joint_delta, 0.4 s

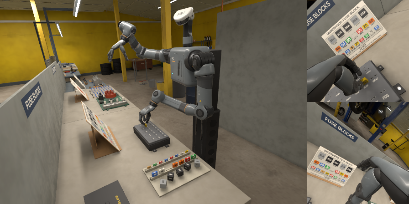R joints 71 71 -27 109 -104 101 -133, 505 -161 547, 0 0 -100, 100 0 0, 96, tips 17 -13 122, 29 106 123, 6 107 125, -18 107 121. L joints -2 13 -63 109 -35 -85 74, 384 -17 97, 6 0 -100, -98 -19 -6, 14, tips 16 -31 122, 25 -62 124, 6 -62 124, -13 -42 58. Torso joints 802. Base. Camera 586 1027 626, -24 -91 -33, -96 28 -6

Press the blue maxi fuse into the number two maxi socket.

R500499499500499500501500 L462525571559493440533507t501504501i501496500m500497500r500501508 B500500500
